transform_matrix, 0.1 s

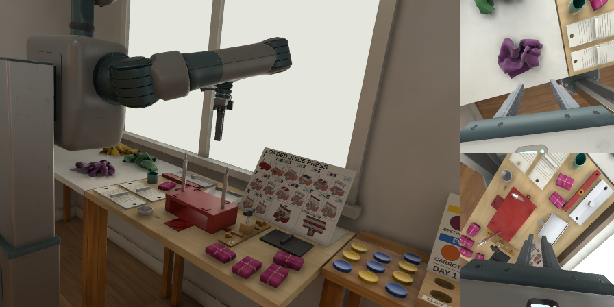R 598 -82 303, -1 0 -100, 86 51 -1, 22. L 334 518 226, 0 -1 -100, -13 -99 1, 72. Base. Camera -417 -927 542, 78 59 -22, 62 -77 11
right matrix: -0.514 0.858 -0.007 0.598 0.858 0.514 -0.003 -0.082 0.001 -0.008 -1.000 0.303; gripper: 0.022
left matrix: 0.991 -0.131 0.001 0.334 -0.131 -0.991 -0.014 0.518 0.003 0.014 -1.000 0.226; gripper: 0.072
base: 0.000 0.000 0.000

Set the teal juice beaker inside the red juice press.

right matrix: -0.366 0.931 0.003 0.620 0.931 0.366 0.001 -0.087 0.000 0.003 -1.000 0.244
left matrix: 0.987 -0.160 -0.001 0.349 -0.160 -0.987 0.003 0.508 -0.001 -0.003 -1.000 0.177
